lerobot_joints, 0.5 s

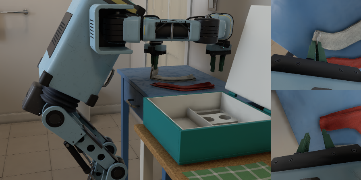R joints 119 19 -90 73 90 -90 139, 599 -103 233, -1 1 -100, -100 -7 1, 36. L joints 112 40 -89 130 84 -91 125, 372 137 205, -1 0 -100, 58 -82 -1, 4. Torso joints 371. Base. Camera -225 -1420 559, 29 92 -28, 95 -30 1
{"right_j1.pos": 119.0, "right_j2.pos": 19.2, "right_j3.pos": -89.8, "right_j4.pos": 72.6, "right_j5.pos": 90.2, "right_j6.pos": -89.9, "right_j7.pos": 139.4, "right_grip.pos": 33, "left_j1.pos": 112.3, "left_j2.pos": 40.2, "left_j3.pos": -88.8, "left_j4.pos": 129.9, "left_j5.pos": 84.2, "left_j6.pos": -90.8, "left_j7.pos": 124.8, "left_grip.pos": 4, "t1.pos": 371.5, "forward.pos": 0.0, "left.pos": 0.0, "turn_left.pos": 0.0}

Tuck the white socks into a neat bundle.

{"right_j1.pos": 119.0, "right_j2.pos": 19.3, "right_j3.pos": -89.8, "right_j4.pos": 72.7, "right_j5.pos": 90.2, "right_j6.pos": -89.9, "right_j7.pos": 139.5, "right_grip.pos": 33, "left_j1.pos": 109.6, "left_j2.pos": 34.0, "left_j3.pos": -89.8, "left_j4.pos": 121.8, "left_j5.pos": 80.5, "left_j6.pos": -89.5, "left_j7.pos": 133.1, "left_grip.pos": 0, "t1.pos": 371.5, "forward.pos": 0.0, "left.pos": 0.0, "turn_left.pos": 0.0}
